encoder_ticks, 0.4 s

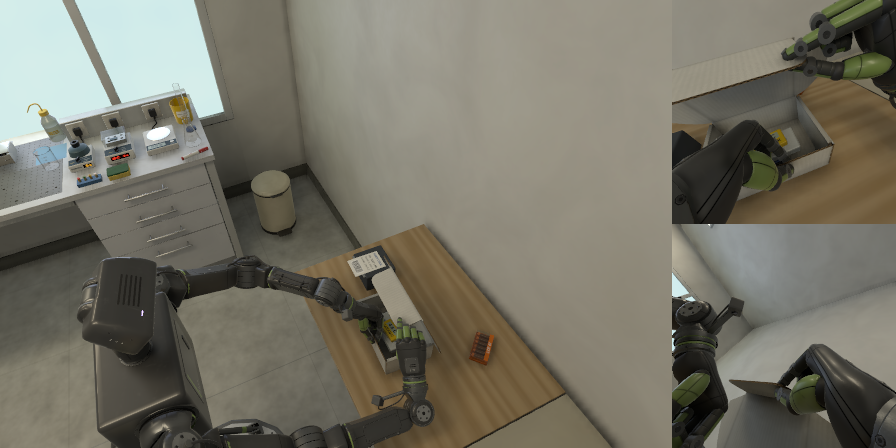R joints 47 5 0 40 126 -79 -108, 635 -73 1068, 40 91 -9, -7 12 99, 0, tips 15 41 124, 16 53 126, 7 45 63, -10 43 56, -22 42 51. L joints 56 19 -59 85 40 -62 60, 585 -17 936, -3 -42 -91, -100 6 0, 0, tips 15 -41 124, 17 -52 125, 7 -45 63, -10 -43 56, -22 -41 51. Torso joints 461. Base. Camera 266 -598 2106, 25 66 -71, 91 -41 -5
2582,2105,2051,2506,3487,1153,819,0,15,41,124,16,53,126,7,45,63,-10,43,56,-22,42,51,2680,2262,1378,3013,2498,1345,2734,0,15,-41,124,17,-52,125,7,-45,63,-10,-43,56,-22,-41,51,461,0,0,2048

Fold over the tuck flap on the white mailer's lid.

2647,2102,2053,2357,3483,1104,753,0,14,72,108,25,14,102,7,44,63,-10,43,56,-21,42,51,2679,2262,1378,3012,2499,1345,2733,0,16,-60,116,21,-30,115,7,-45,63,-10,-43,56,-21,-41,52,461,0,0,2048
